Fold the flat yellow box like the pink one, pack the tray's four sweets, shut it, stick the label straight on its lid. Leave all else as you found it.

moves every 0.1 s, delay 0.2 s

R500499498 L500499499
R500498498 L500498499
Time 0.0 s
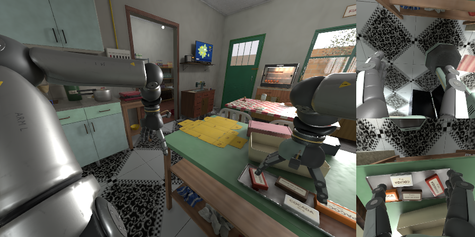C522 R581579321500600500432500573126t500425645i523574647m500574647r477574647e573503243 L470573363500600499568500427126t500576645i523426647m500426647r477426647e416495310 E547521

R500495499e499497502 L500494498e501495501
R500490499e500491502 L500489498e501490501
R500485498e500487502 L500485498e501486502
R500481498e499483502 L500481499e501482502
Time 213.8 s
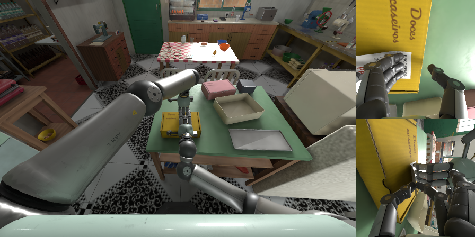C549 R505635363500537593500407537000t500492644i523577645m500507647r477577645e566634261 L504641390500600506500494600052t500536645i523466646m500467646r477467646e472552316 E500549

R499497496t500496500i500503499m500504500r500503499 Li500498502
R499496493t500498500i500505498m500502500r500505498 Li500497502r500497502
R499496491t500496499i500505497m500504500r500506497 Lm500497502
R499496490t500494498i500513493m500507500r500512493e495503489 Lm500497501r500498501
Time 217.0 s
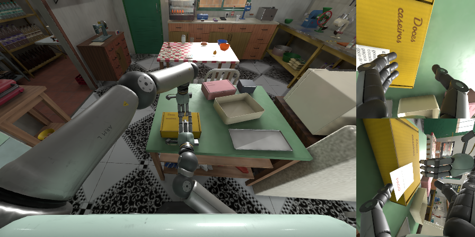C549 R505632349500537593500407537089t500441645i523603629m500548647r477602629e556638240 L501635390500600507489493599078t500548645i523451647m500452647r477453647e468546317 E500549

R500502498m500495500 L486498497499486499500t500512500i500489500m500488500r500489500
R500502498m500495500 L486499497499485499500t500512500i500488500m500488500r500489500
R499502498m500495500 L486499497499485499500t500513499i500489499m500489499r500489499
R499502498m500495500 L486499497499486499500t500511500i500491500m500492500r500491500
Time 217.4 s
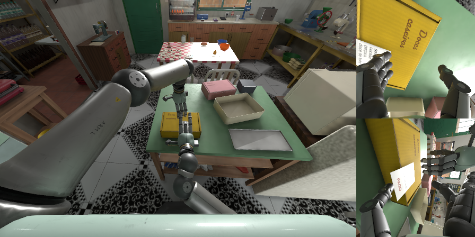C549 R505634348500537593500407537083t500442645i523603629m500542647r477602629e557638240 L496634390500600505467495594105t500562645i523439647m500439647r477439647e463545319 E500549

R500502499m500495500 L487498497499486499500t500506500i500495500m500495500r500494500
R500503499m500495500 L486498497499485499500t500503500
R500502499m500495500 L486498497499485499500
R499502498m500495500 L487499497499486499500
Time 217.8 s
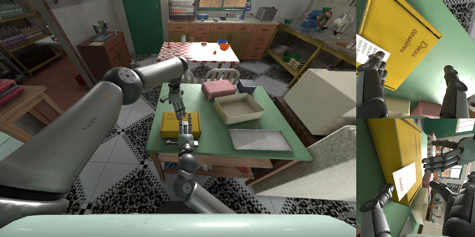C549 R505635348500537593500407537076t500442645i523603629m500536647r477602629e558638239 L490633389500600503445497583126t500575645i523426647m500426647r477426647e456545321 E500549

R499502498m500495500 L487499497499486499500
R500502499m500495500 L487498497499486499500e488497502
R500502499m500495500 L486498497499485499500
R500502498m500494500 L486498498499485499500
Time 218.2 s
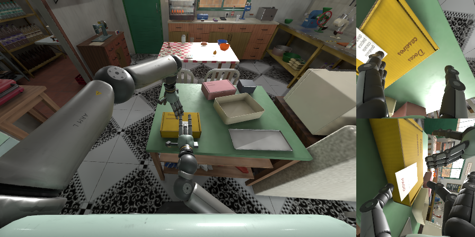C549 R505636348500537593500407537072t500442645i523603629m500531647r477602629e559638239 L485633389501600502430499571126t500576645i523426647m500426647r477426647e452545322 E500549

R500502498m500494500 L487499497499486499500
R500502499m500495500 L487499497499486499500e486497502
R500502499m500494500 L487499497499486499500e488497501
R500502498m500494500 L487498498499486499500e489498501
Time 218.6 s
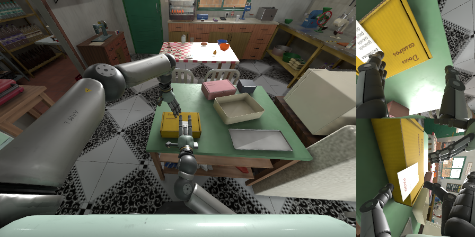C549 R505637348500537593500407537064t500442645i523603629m500524647r477602629e559638238 L479633388502600501414502552126t500576645i523426647m500426647r477426647e444543323 E500549

R500502498m500494500 L487498497499486499500e491502500
R500502499m500494500 L487498498499485499500e488501501
R500502499m500494500 L487499498499485499500e490498500
R500502498m500494500 L487498498499486499500
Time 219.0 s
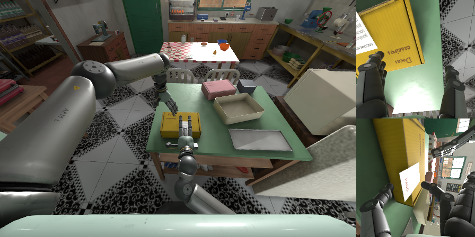C549 R505638347500537593501407537059t500442645i523603629m500518647r477602629e560638238 L474632388503600500406503534126t500576645i523426647m500426647r477426647e439542323 E500549

R500502498m500494500 L487498497499486499500
R500502498m500494500 L487498497499485499500
R500502499m500494500 L490499498500489500500
R500502499m500494500 L496499498500495500500
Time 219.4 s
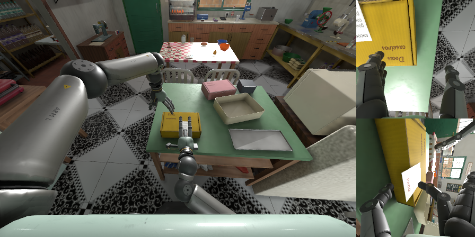C549 R505640347500537593500407537051t500442645i523603629m500511647r477602629e560638238 L467632387505600500401505510126t500576645i523426647m500426647r477426647e432542323 E500549

R500502499t500512500m500494497r500499501
Rt500508500m500498499r500501500
R500501499t500510500m500499500
Rt500508500
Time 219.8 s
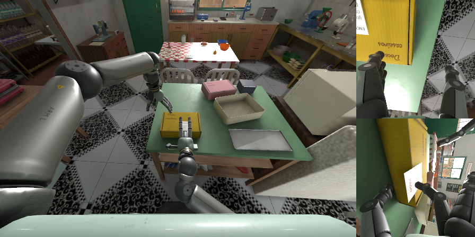C549 R505641347500537593500407537040t500446645i523603629m500504646r477602630e561638237 L466632387505600500400505502126t500576645i523426647m500426647r477426647e430542323 E500549

hold
R501499499t500505500
Rt500505500
Rt500505500
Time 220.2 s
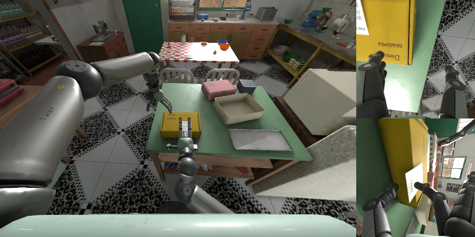C549 R505641347500537593500407537032t500454645i523603629m500504647r477601630e561638237 L466632387505600500400505503126t500576645i523426647m500426647r477426647e430542323 E500549

Rt500505500
Rt500505500
Rt500505500
R501499498t500505500
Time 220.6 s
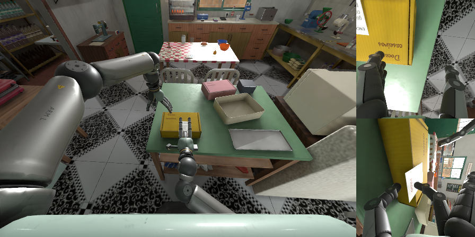C549 R505641347500537593500407537027t500459645i523603629m500504647r477601631e561638237 L466632387505600500400505503126t500576645i523426647m500426647r477426647e430542323 E500549

Rt500505500
Rt500505500
Rt500505500
Rt500505500
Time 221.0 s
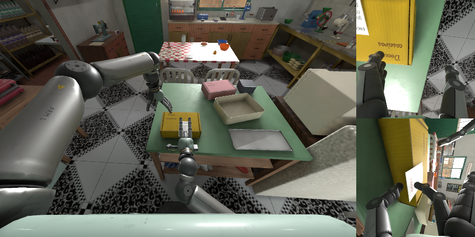C549 R505641347500537593500407537021t500464645i523603629m500504647r477601631e561638237 L466632387505600500400505503126t500576645i523426647m500426647r477426647e430542323 E500549

Rt500506500
Rt500506500
Rt500506500
Rt500506500
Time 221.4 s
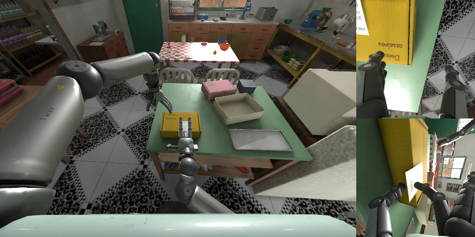C549 R505641347500537593500407537016t500470645i523603629m500504647r477601631e561638237 L466632387505600500400505503126t500576645i523426647m500426647r477426647e430542323 E500549

Rt500506500
Rt500506500
Rt500506500
R500499499t500506500
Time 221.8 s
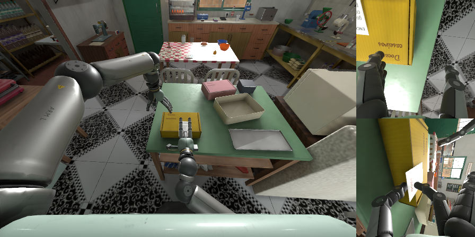C549 R505641347500537593500407537010t500476645i523603629m500504647r477601631e561638237 L466632387505600500400505503126t500576645i523426647m500426647r477426647e430542323 E500549

Rt500506500
Rt500506500
Rt500506500
Rt500506500
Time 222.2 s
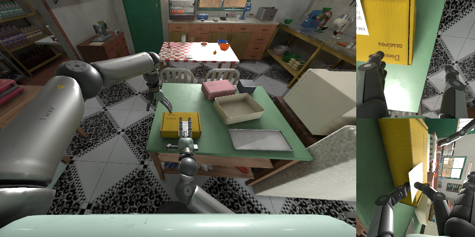C549 R505641347500537593500407537003t500483645i523603629m500504647r477601631e561638237 L466632387505600500400505503126t500576645i523426647m500426647r477426647e430542323 E500549

R500499499t500506500
Rt500506500
R500494499502500500500t500506500
R500486500505500500500t500506497i500499501m500490496r500500499
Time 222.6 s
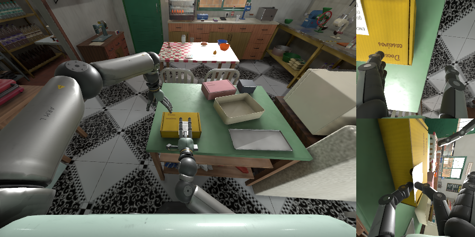C549 R505641347500537593500407537000t500488646i523603629m500505647r477601631e561638237 L466632387505600500400505503126t500576645i523426647m500426647r477426647e430542323 E500549

R500483505506500500500t500510494i500496504m500481490r500497502
R499485511505500500500t500514492i500493506m500475486r500494505
R498488515504500500500i500493506r500494504
R498491519t500515493i500493505r500496503
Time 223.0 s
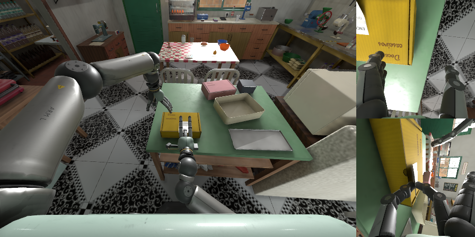C549 R505636349500531595500405531000t500490645i523600631m500504647r477597634e561638239 L466632387505600500400505503126t500576645i523426647m500426647r477426647e430542323 E500549

R498493521502500500500i500493505r500497502e498499521 L501500498
R498494522i500494504r500499501 L502501497
R498494521i500493504 L503501496
R497494519i500494504 L503501495
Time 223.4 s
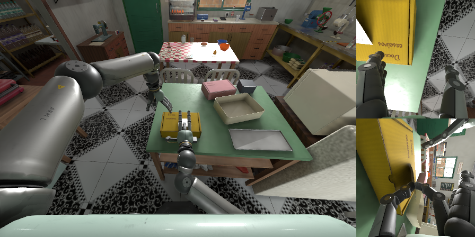C549 R504632357501528596500404528000t500491645i523592638m500503646r477589640e560637247 L466632387505600500400505503126t500576645i523426647m500426647r477426647e430542322 E500549

R498498512497499500500i500494503 L503501495
R499504502493499500500i500495503 L503501495
R500508496492500500500 L503501496
R501510494494500500500i500497501 L503501496
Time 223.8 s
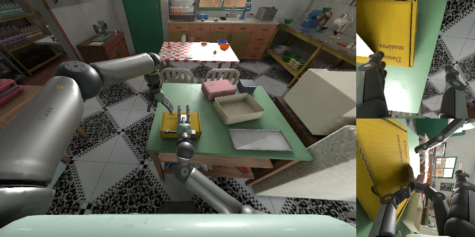C549 R503631364500529596500404529000t500491645i523586642m500503646r477589640e558637251 L467633386505600500400505503126t500576645i523426647m500426647r477426647e430542322 E500549

R501508496497500500500 L504501496
L504501496
R500500499t500514493i500497501r500499500 L503500496
hold
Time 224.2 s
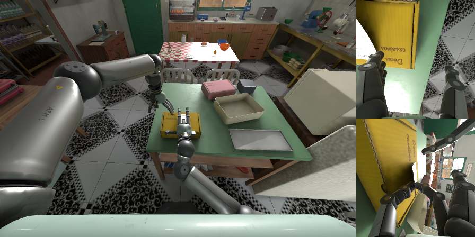C549 R503635363500538593500407538000t500491645i523580644m500503646r477589640e556637250 L469634385505600500400505503126t500576645i523426647m500426647r477426647e430543322 E500549

hold
Rr500496502 L502499499
Rr500494503 L512502501500500501500
L524504502
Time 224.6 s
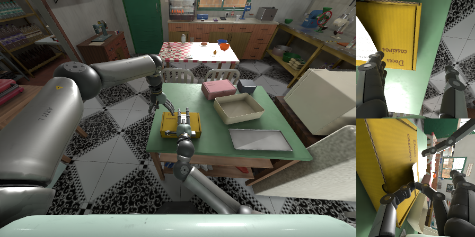C549 R503635363500538593500407538000t500491645i523578645m500503646r477588640e556637250 L469634384505600500400505503126t500576645i523426647m500426647r477426647e429543322 E500549

Rr500495503 L530505502500500502500
Rr500495502 L529505502
L523507501500500502500
R500499500 L516509500
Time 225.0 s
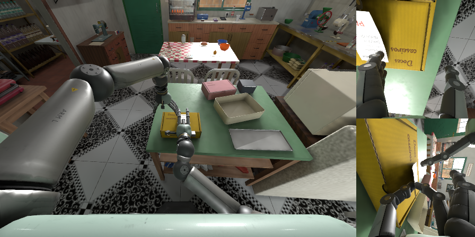C549 R503635363500538593500407538000t500491645i523578645m500503646r477581644e556637250 L479636386503600500400503503126t500576645i523426647m500426647r477426647e444546323 E500549

R500499501 L508511499
R500500501 L502513498
L499512498
L499509499
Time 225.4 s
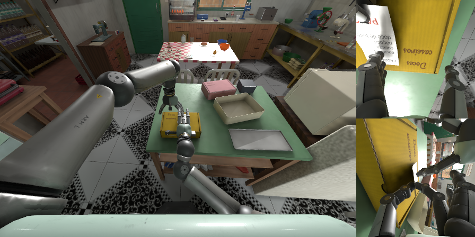C549 R503635364500538593500407538000t500491645i523578645m500503646r477578645e556637251 L485641386502600499400502503126t500576645i523426647m500426647r477426647e452550322 E500549

L499508498
Lm500501500r500501500
L499506498500500502500i500501500r500502500
hold
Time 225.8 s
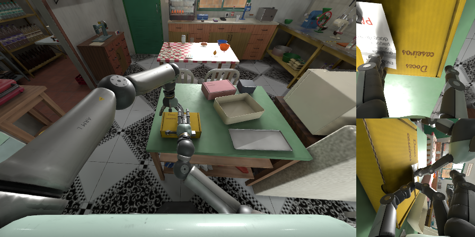C549 R504636364500537593500407537000t500491645i523578645m500503646r477578645e556637251 L485643387504600500400504503126t500576645i523425647m500425646r477425646e451552323 E500549

Rt500511495m500483491 Lm500502501r500502501
R500497500t500504498m500494497
R500495501t500499500m500501500 L500506497
R500494501 Li500502501m500503501r500503501
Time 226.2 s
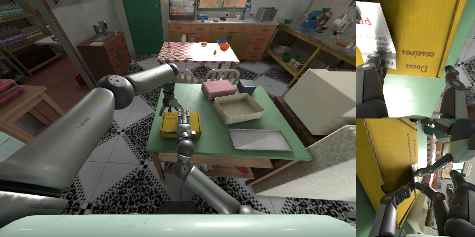C549 R503636364500537593500407537000t500491645i523578645m500503646r477578645e556637251 L485643387505600500400505504126t500576645i523425646m500425646r477425646e451552323 E500549

R500495500t500499500m500501500 L500507497
R500495500m500501500 Lr500503501
R500494501t500498499m500503500 L499507497r500503502
R500491503503500500500t500495499i500508496m500509500r500508496 Li500502501
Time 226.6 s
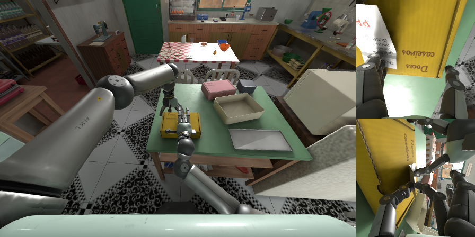C549 R504634365500537593500407537000t500488646i523578645m500505647r477578645e555637252 L485643387505600500400505504126t500576645i523426646m500425646r477425646e451552323 E500549

R500487505506500500500t500491498i500514492m500512500r500514492 Lm500503502
R500486506507500500500t500488498i500514492m500513500r500514492
R500485506507500500500t500488497i500513492m500511500r500513492
R500486505508500500500t500491498i500510493r500510493e508498507
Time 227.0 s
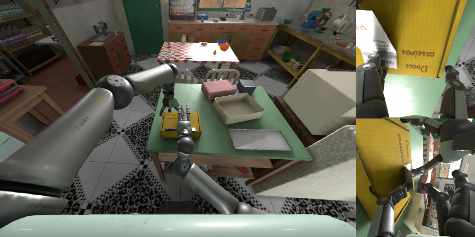C549 R504630367500534594500406534013t500481646i523584642m500511647r477584642e555637254 L485643387506600500400506504126t500576645i523425646m500425646r477425646e450552323 E500549

R500487505508500500500t500495498i500509493r500509494e509498506
R501487503508500500500t500500498i500506495r500506495 Lm500504501
R501486500508499500500t500504499
R500486498508499500500t500508499i500502498r500502498 Li500503501r500504501
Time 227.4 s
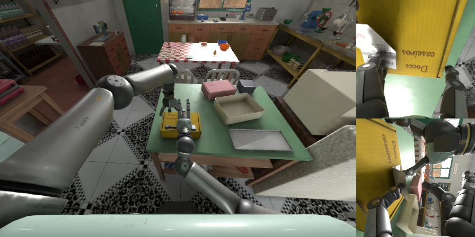C549 R504624370500521598500402521040t500464644i523599632m500522647r477599632e558636256 L485643387506600500400506504126t500576645i523426646m500425647r477426647e450552323 E500549

R500485497507500500500t500513499
R499488497t500517498i500501499r500501499 Lm500504502r500503501
R499492497502500501500t500520498 Li500505502
Rt500523497 Li500507503r500502501
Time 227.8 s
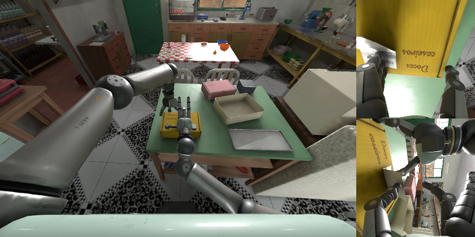C549 R504620369500512599499401512045t500459645i523602630m500522647r477602630e560636255 L485643387506600499400506505126t500576645i523424646m500426646r477427647e450552322 E500549

Rt500524496
Rt500525495 Li500509504m500505502r500502501
Rt500526494 Lr500501501
Rt500526494 Li500511505
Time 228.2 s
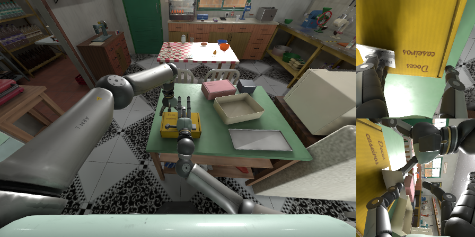C549 R504620369500511599500401511041t500463646i523602629m500522647r477602629e560636255 L485643387507600499400507505126t500576645i523422645m500425646r477427647e450552322 E500549

Rt500525493 Li500512505m500505502
Rt500524493 Li500513506
Rt500523492 Li500514506r500501500
Li500515506
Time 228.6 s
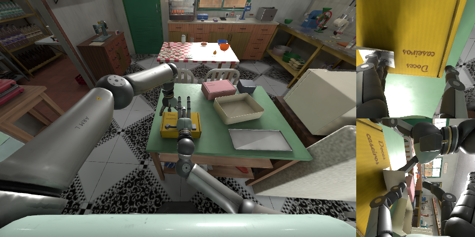C549 R504620369500511599500401511033t500471646i523602629m500522647r477602629e560636255 L485643387507600499400507504126t500576645i523421645m500426647r477427647e450552322 E500549

Rt500522492 Li500516506
Rt500521492 Lm500504501r500500499
R499492498 Li500517506
R499488498502500500500 Li500518506r500499500
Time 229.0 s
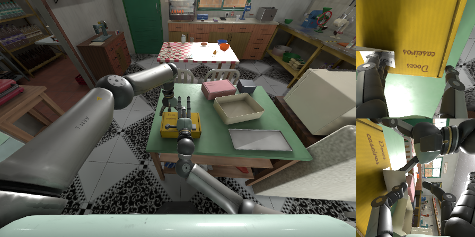C549 R504620369500511599500401511031t500474645i523602629m500522647r477602629e560636255 L485643387507600499400507504126t500576645i523422645m500426647r477427647e450552322 E500549

R500485497 Lr500499500
R499483496503500501500 Li500519506m500503501
R500490497502500500500t500494502 Li500511503
R500491500t500486505 Li500510503
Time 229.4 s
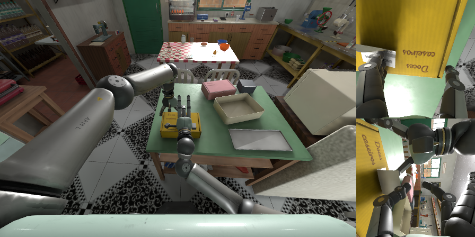C549 R504616369500509600500400509015t500489640i523602629m500522647r477602629e559636256 L485643387506600499400506504126t500576645i523427647m500427647r477426646e451552323 E500549

R500492500501500500500 Lm500502501
R500495500t500491503 Lm500502501
Li500509503
Lm500502501
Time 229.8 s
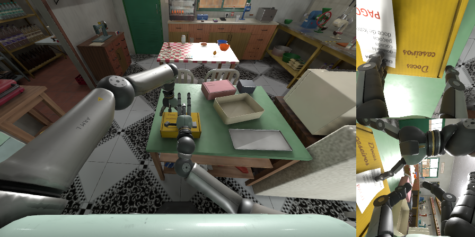C549 R503612368500507600500400507025t500479644i523602629m500522647r477602629e559636256 L485643387506600499400506504126t500576645i523427647m500427647r477426646e451552323 E500549

hold
hold
Lm500501501
Li500509503
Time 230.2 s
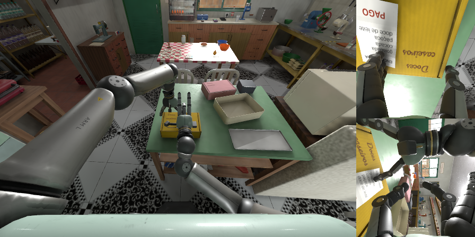C549 R503612369500507600500400507028t500477645i523602629m500522647r477602629e559636257 L485643387506600500400506504126t500576645i523427647m500427647r477426646e451552323 E500549

hold
R500500501
Li500508503
Lr500501501
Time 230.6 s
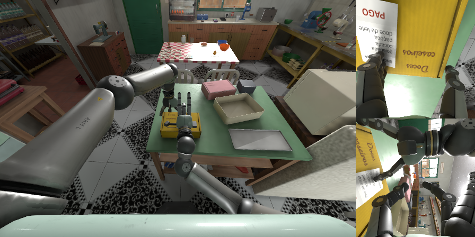C549 R503612369500507600500400507028t500477645i523602629m500522647r477602629e559636257 L485643387506600500400506504126t500576645i523427647m500426647r477426646e451552323 E500549

hold
Re497502496
Re491503489
Rt500499500e486504484
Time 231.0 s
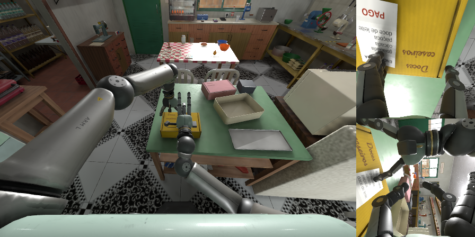C549 R504612369500507600500400507028t500477645i523602629m500522647r477602629e558636256 L485643387506600500400506504126t500576645i523426647m500426647r477425647e450552323 E500549

R501504497496497498500t500495500m500504500e489503481
R502509494490493496500t500492500m500507500e501502487 Lm500501500
R503513493487491494500t500489500m500510500 Lr500502501
R504514493486491493500t500488500m500512500 L499506497i500508502
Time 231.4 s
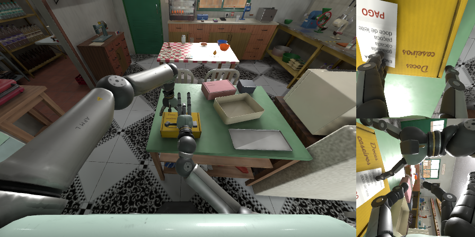C549 R504614368495514599496401514034t500473645i523602629m500525647r477602629e555637249 L485643387506600500400506504126t500576645i523426647m500426647r477425647e451552323 E500549

R504514493485491493500t500488500m500512500
R504512493485490494500t500488500m500512500
R504512493485490494500t500487500m500512500 L498506497499499504500
R504512493485490494500t500487500m500512500 Li500507503
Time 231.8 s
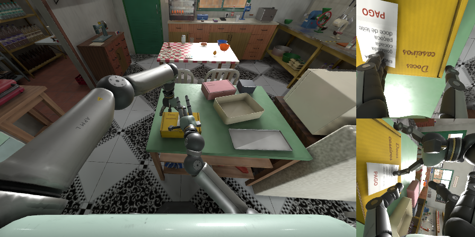C549 R505620365484536592483407533060t500460645i523602629m500539647r477602629e561637250 L485643387506600500400506504126t500576645i523427646m500426647r477426647e451552323 E500549

R503512493485490493500t500487500m500512500
R503511492485490493500t500487500m500512500 L498505497r500503501
R504510493485491494500t500487500m500512500
R505511493485491494500t500488500m500512499 L498505497499500504500
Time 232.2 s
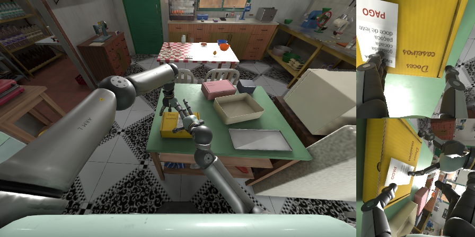C549 R506626361476557579468419549089t500446645i523602629m500553647r477602629e561637251 L485643387505600499400505503126t500576645i523427647m500426646r477426647e451552323 E500549

R504511493485490493500t500487500m500511500 Li500506503
R504510493485490493500t500489500m500511500 L498505496499499504500
R505509495485491493500t500492501m500510500 L498505496i500506502r500503500
R505509495485491494500e489494525 Li500506502
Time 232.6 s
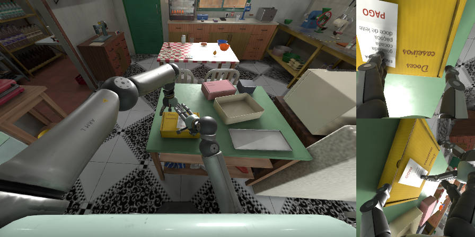C549 R508631358473575560453435560118t500432645i523602629m500568647r477602629e543636250 L485643387505600498400505504126t500576645i523427647m500426646r477426647e454553322 E500549

R505508495485490494500t500495500e497493527
R505508496485490493500e500493528 L498504496
R505508497486491493500e504493528 Lr500503502e510502498
R505507497486492494500e504493526 Li500505501m500500501e511502498
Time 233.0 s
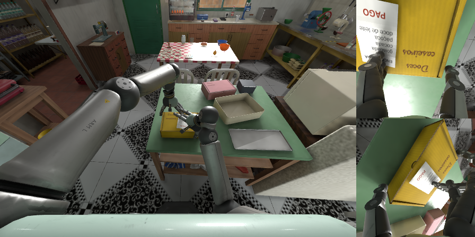C549 R510635355473587540440452564126t500426646i523602629m500574647r477602629e540635257 L485643387505600498400505504126t500576645i523427647m500426646r477426646e455553322 E500549

R504505497490494495500 L498504497499499503500e511501498
R503504497494496497500
R502504497 Li500504501r500504502
R502503498 L499504496m500501500
